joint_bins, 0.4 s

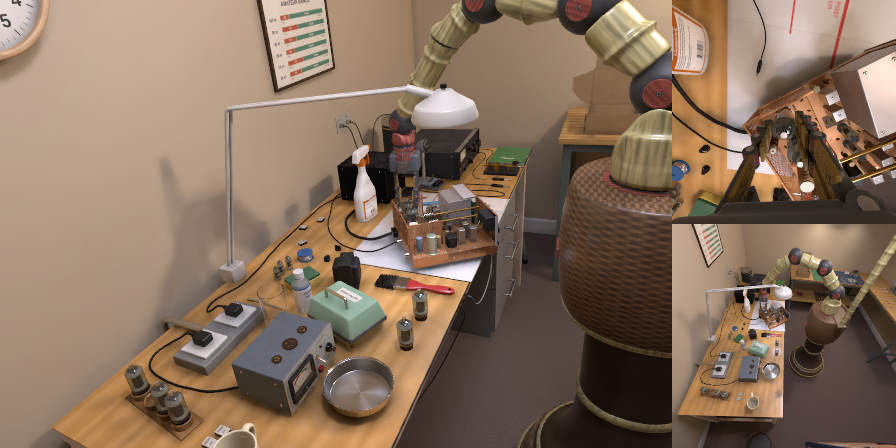R joints 22 45 26 73 0 35 -118, 651 -248 122, 1 0 -100, -99 -10 -1, 36. Torso joints 350. Base. Camera 232 1076 764, 42 -79 -44, -91 -40 -14

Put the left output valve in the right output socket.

128 128 128 128 128 128 128 98 128 128 128 128
